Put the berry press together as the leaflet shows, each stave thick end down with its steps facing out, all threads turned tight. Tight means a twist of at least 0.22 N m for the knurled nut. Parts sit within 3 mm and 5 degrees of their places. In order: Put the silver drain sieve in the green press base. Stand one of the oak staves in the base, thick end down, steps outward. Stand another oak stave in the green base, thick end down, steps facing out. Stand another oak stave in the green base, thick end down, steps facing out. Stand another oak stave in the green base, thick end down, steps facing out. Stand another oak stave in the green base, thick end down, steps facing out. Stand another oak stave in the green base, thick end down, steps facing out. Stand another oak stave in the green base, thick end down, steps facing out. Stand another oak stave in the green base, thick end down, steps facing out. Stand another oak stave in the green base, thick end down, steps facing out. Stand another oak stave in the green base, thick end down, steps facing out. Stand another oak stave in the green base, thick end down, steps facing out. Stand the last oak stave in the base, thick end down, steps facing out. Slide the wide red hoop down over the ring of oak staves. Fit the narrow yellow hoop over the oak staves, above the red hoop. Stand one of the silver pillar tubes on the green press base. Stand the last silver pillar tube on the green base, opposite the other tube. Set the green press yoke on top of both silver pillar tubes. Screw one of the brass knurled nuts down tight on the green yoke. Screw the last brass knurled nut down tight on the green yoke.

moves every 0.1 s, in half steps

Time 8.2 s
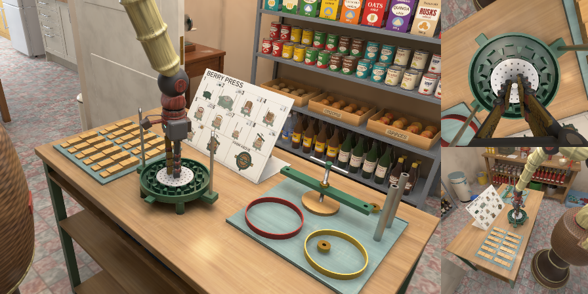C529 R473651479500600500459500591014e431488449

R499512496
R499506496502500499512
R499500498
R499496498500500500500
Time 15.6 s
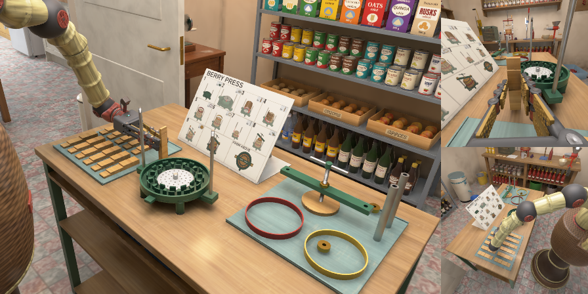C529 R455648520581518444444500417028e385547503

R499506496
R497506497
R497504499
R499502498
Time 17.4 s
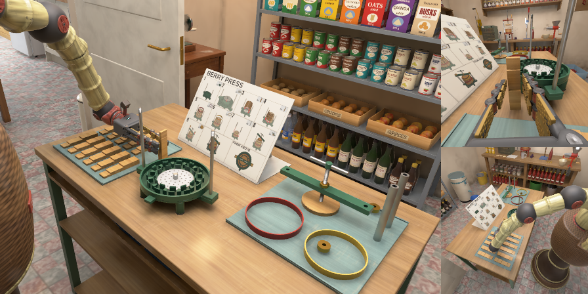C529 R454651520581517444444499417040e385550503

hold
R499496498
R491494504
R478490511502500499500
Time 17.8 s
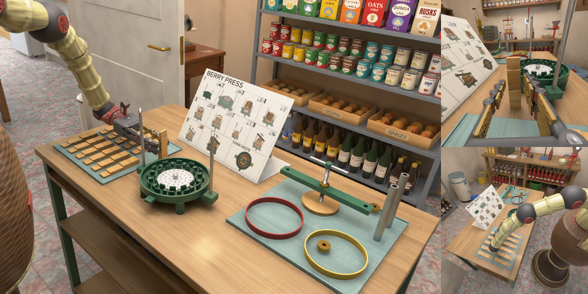C529 R454651521581517444444499417041e384550503

R470484516506506500500
R467476519514512503500
R472466515530524505500
R481456507544538508500
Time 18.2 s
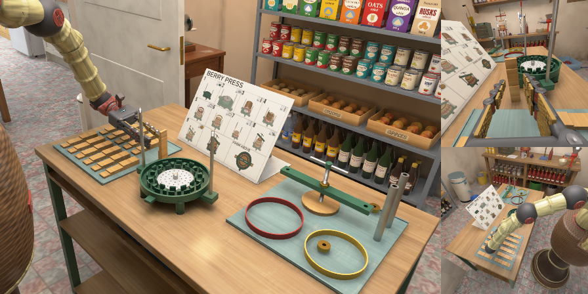C529 R447647525575526439436508424041e382544504

R491452499551544510500
R496454495554546511483
R502456493556548512500
R506456493556548510500
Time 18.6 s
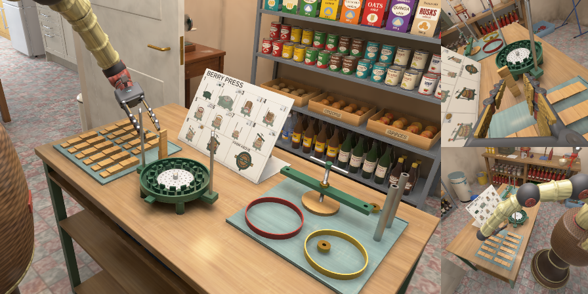C529 R446638525551556435414527456041e390521500

R509458490554548511500
R512462487555548513500
R518462486555548513500
R523466482554548511500
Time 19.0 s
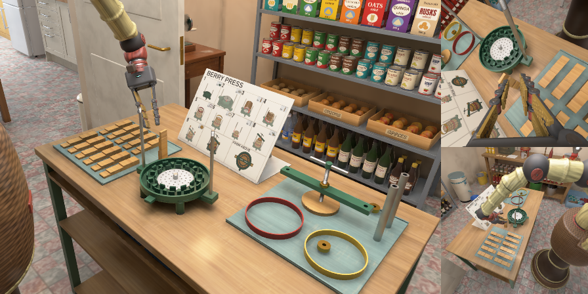C529 R449631523524583450404528501024e400499488

R526472479554546511500
R530478478554546511500
R532488477552544512500
R534500478549540511500
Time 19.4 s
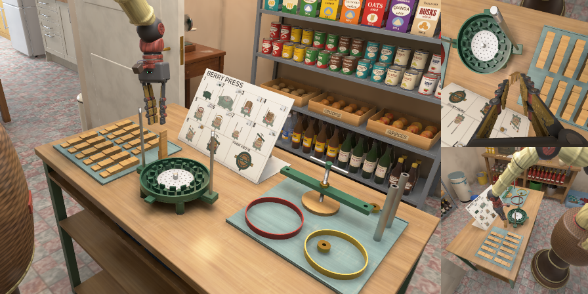C529 R455627520505598482410512541024e410482471

R527508481535530508500
R516510487521518505500
R504508494
R501500497502502499500
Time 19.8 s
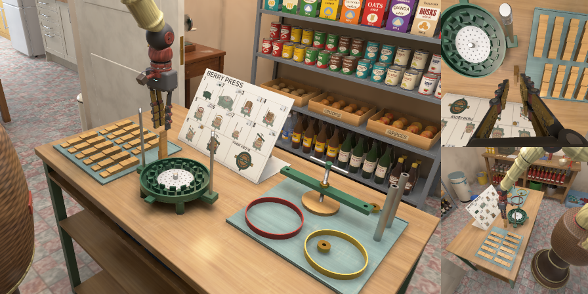C529 R459629517500600500417500556024e414480464

hold
hold
hold
hold
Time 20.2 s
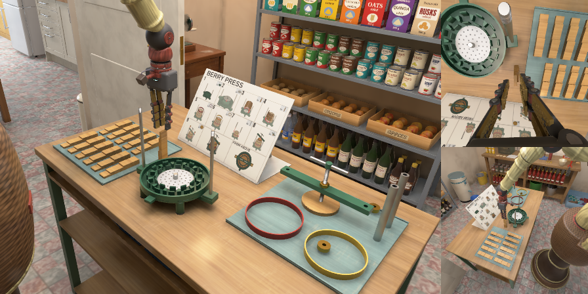C529 R459629517500600500417500556024e414480464

R499496496
hold
hold
R497504497
R495516498
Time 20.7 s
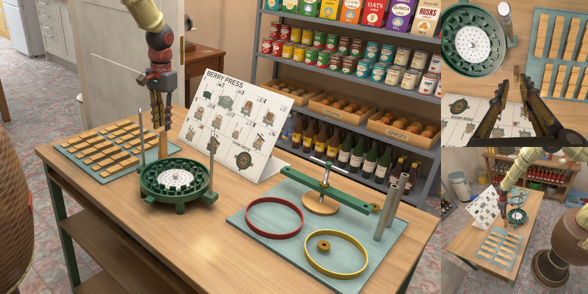C529 R459630517500600500417500556024e414480464

R495526498
R497530499500502500500
R497524499
R497514499502500499476
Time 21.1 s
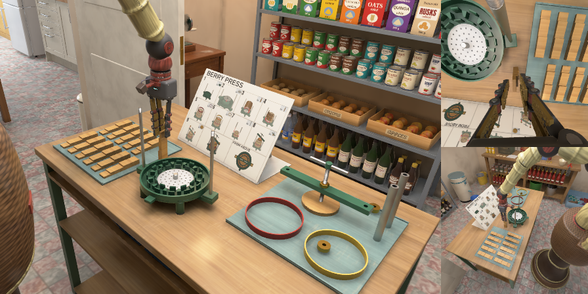C529 R459637518500600500418500557024e416484466

R499506496
hold
hold
hold
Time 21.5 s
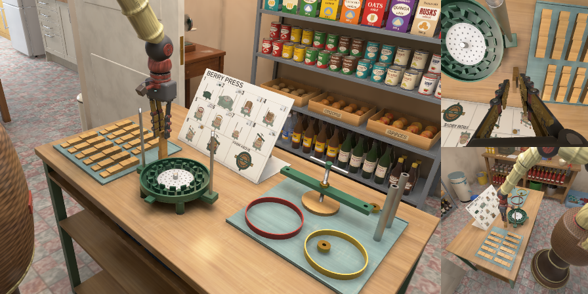C529 R459637517500600500418500557020e416485466

hold
hold
hold
hold
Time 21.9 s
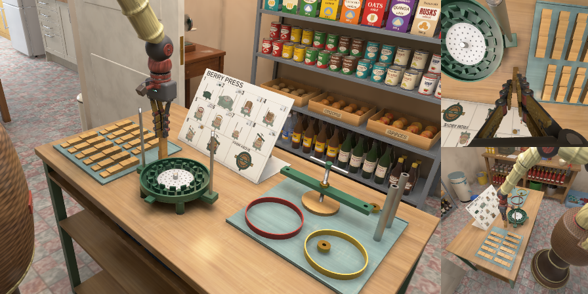C529 R459638517500600500418500557007e416485466

hold
R499494496
R499480496
R500464496500506500500
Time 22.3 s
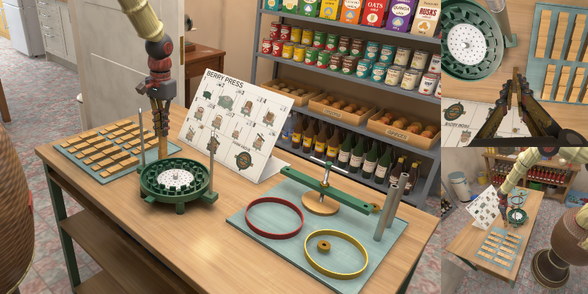C529 R459635517500600500418500557007e416484466

R505442490500532500500
R509426479500562500500
R517422467502586499500
R524430458502602499500
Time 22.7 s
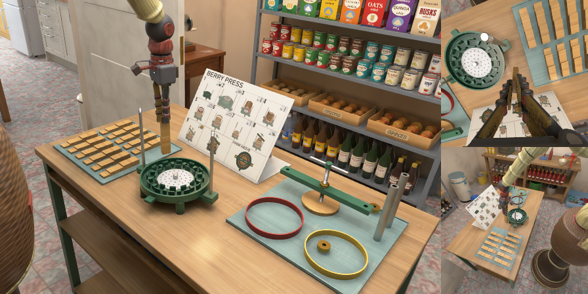C529 R462621512501600501457500590007e413474459

R529442452500608500500
R533450448500610500500
R535460447499610498500
R536466445499610498500
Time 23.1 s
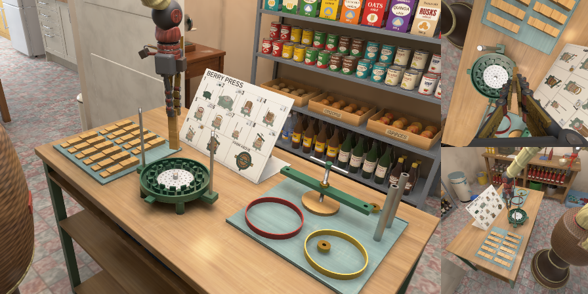C529 R469611502502600500538500592007e413467451

R536476439497610499500
R538482438497610499500
R538492438497610499500
R539500435497610499500
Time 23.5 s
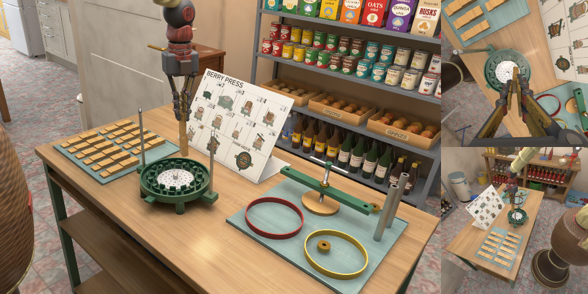C529 R478609489501600496594500533007e417465444

R540508433497610499500
R541516435497606499500
R539524440497592499500
R531530447497574499500
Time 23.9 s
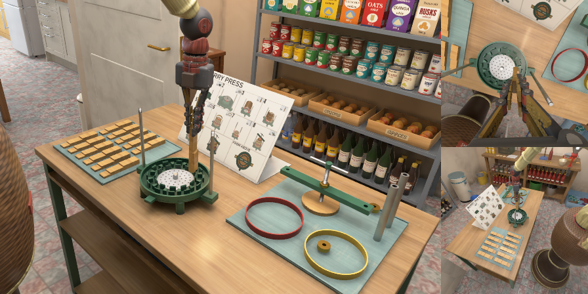C529 R487614475497600495592501460007e424469439

R519530467499544498500
R507522484499516498500
R498512494
R497506499
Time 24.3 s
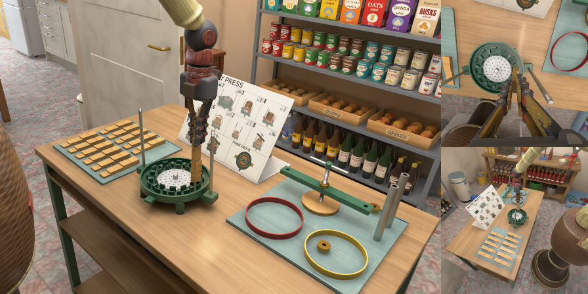C529 R489619472497600495586500448007e428472438

hold
R500498496
R500496496
hold
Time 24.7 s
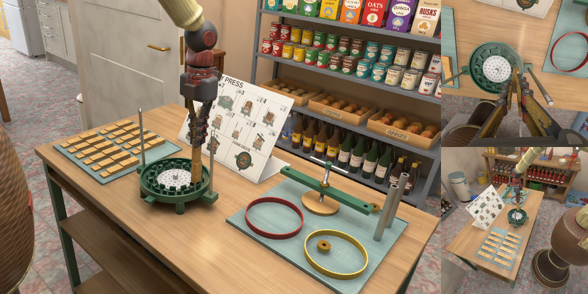C529 R489619472497600495586500448007e428473438

hold
hold
R497496499
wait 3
R497498497
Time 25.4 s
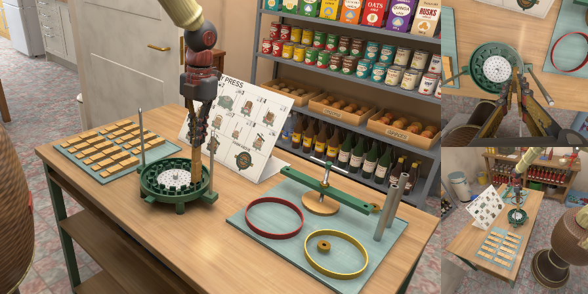C529 R489619472497600495586500449007e428473439

R494502496
R493504494
R493504494
R497504497
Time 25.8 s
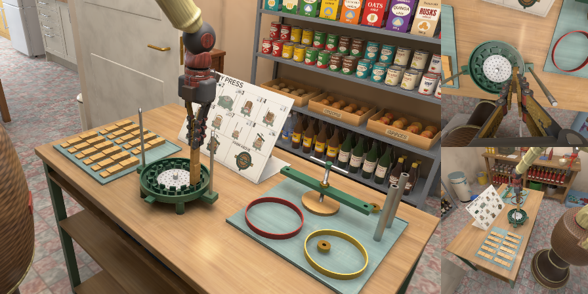C529 R488621472497600495586500449007e428473439

R499504498
R499504498
R499504496
R499496496
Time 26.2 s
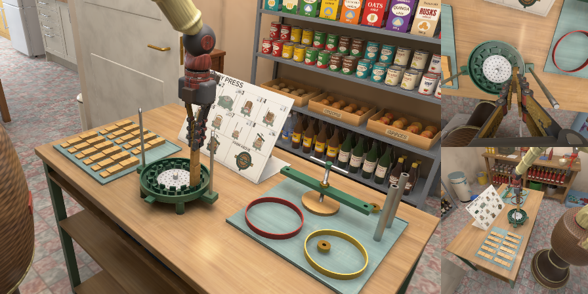C529 R488622472497600494586500449007e429474439

hold
hold
hold
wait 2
R500496500
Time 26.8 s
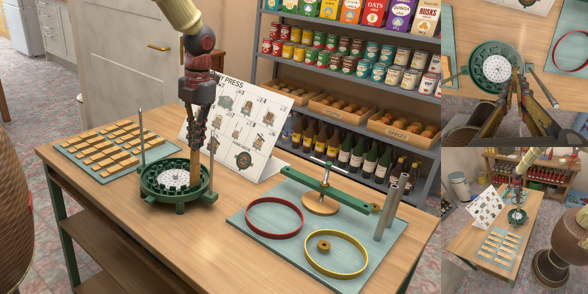C529 R488622472497600495586500449007e429474439

R501496502
R501496502
R500498500
R499502498
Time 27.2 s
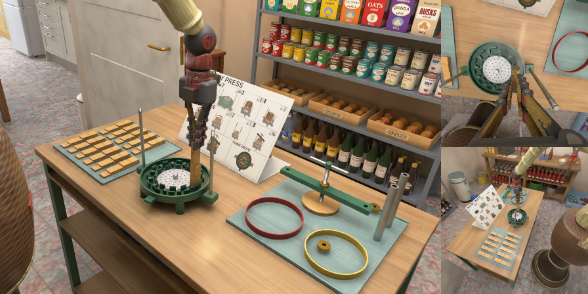C529 R488622473497600494586500448007e429474439

R499506496
R499504496
R499498496502502499500
hold
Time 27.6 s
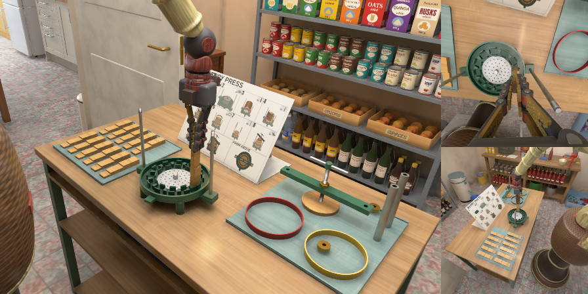C529 R488623472497600495585500448007e429475439

R499496498502500499500
hold
hold
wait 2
R497498497
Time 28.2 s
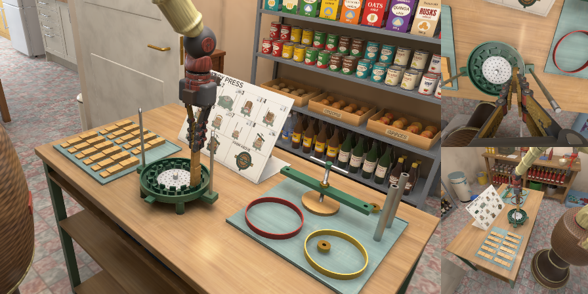C529 R488623473497600495585500448007e429475440

R495500493504500499500
R494504491507500497500
R496506489507500497500
R496504491
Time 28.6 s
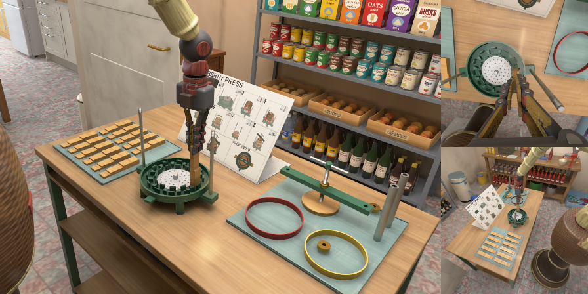C529 R487625471499600499585500448007e429474438

R497502493502500499512
R498500494
hold
hold
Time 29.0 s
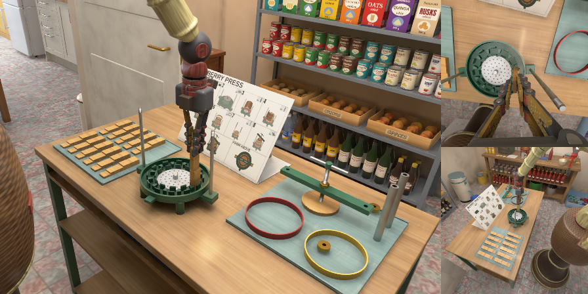C529 R487625471499600499585500448016e429474437

hold
hold
R497494499
R497484499
R497470497502500499525
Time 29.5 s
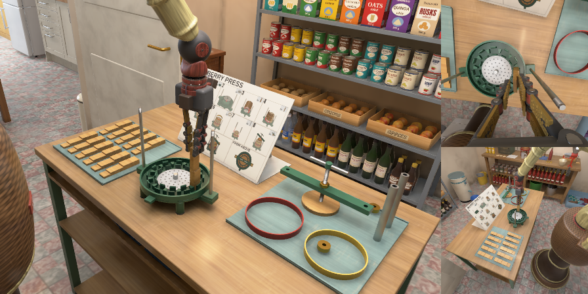C529 R487624471499600499585500448019e428473437

R494454496502496499500
R487444494500492500500
R468444495498476501500
R445454496496458501500
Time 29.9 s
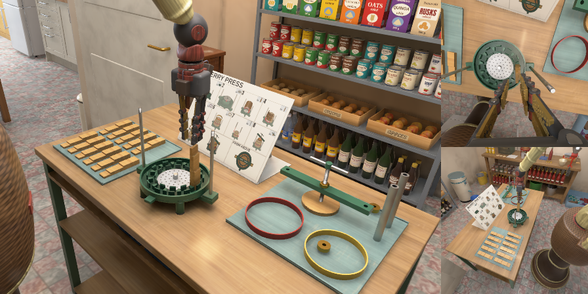C529 R484613470500600499590500456029e422466435

R418472498496440501500
R398488503494424502500
R392506508494414500500
R393520516494410500500
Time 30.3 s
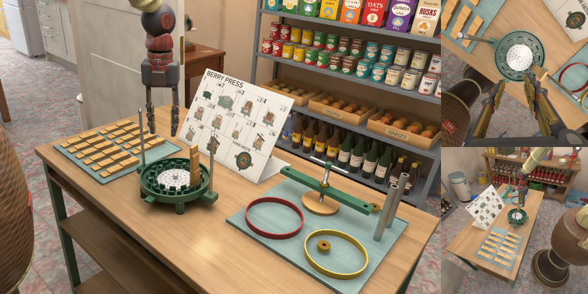C529 R463611472502600496600499510044e410458435

R397532521494406500500
R403538527496406500500
R410542533497406499500
R414544538497404497500
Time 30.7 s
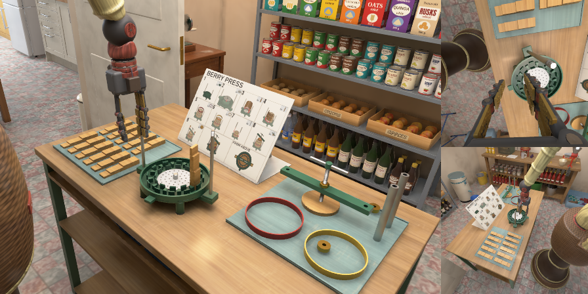C529 R442619478507600494568499573044e401459443

R419550545497404497500
R424554552499404496500
R428558556500406496500
R432558563502408495500
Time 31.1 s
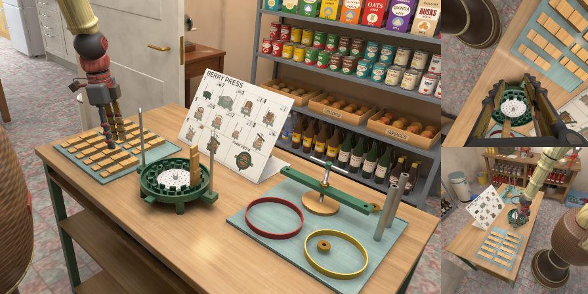C529 R425631489513599499502501600044e394466454

R439562569503410497500
R445566573503412497500
R453568572504422499500
R462562567506438498500
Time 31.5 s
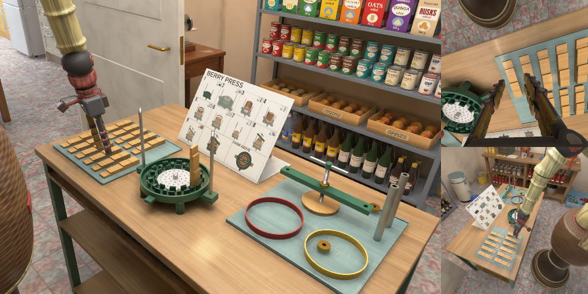C529 R413646505513599508440501580044e389478467

R478544547506462498500
R489526526504482500500
R495510510
hold
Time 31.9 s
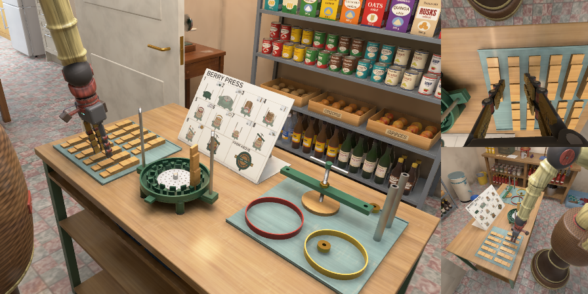C529 R409654512511599512426500567044e388486472

hold
hold
R502510499
R503522501
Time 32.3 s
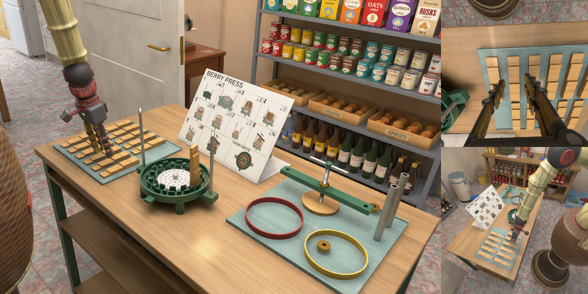C529 R409655513511598513426500568044e389487472

R503532501
R503534503
R503528501
R502518499500500500474
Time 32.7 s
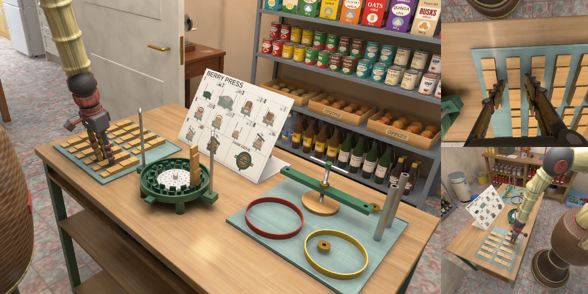C529 R410662514511599512427500568044e390494473

R499506498
R499500496
hold
hold
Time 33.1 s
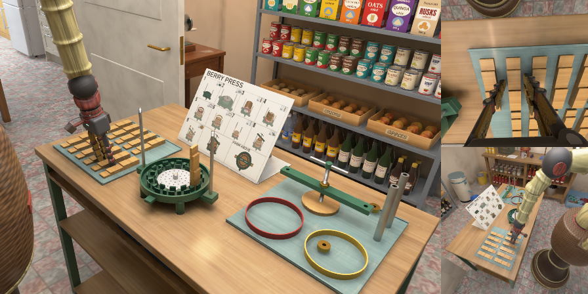C529 R410664514511599512427500568038e390495474

hold
hold
hold
R499494498
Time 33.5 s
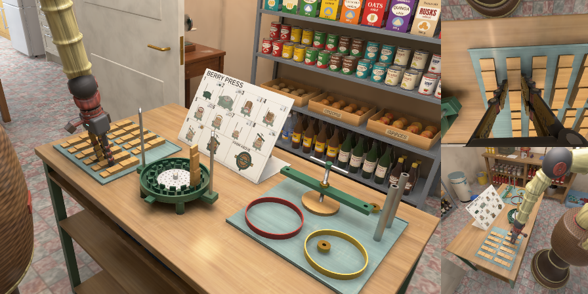C529 R411664514511599512427500568028e390495474

R499484498
R499472496499500498500
R503460497492494497500
R510452498484488498500
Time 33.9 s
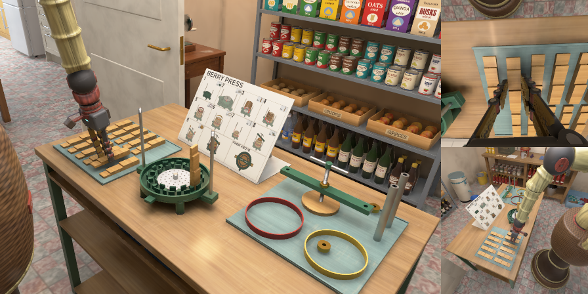C529 R411658514512599511425502566028e390490474

R519452499471480498500
R529456497457468495500
R534458499448462494500
R537458501444460494500
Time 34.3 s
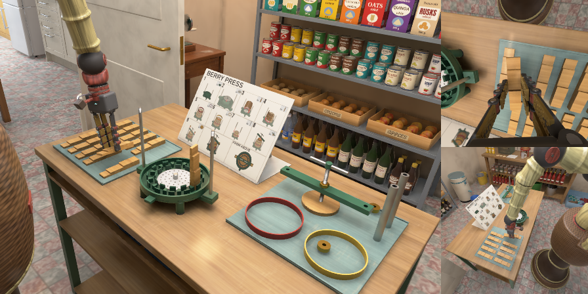C529 R417649515515598486413520545028e392484485

R539462500443458492500
R543468500443456492500
R546472503443456492500
R549476504443458492500
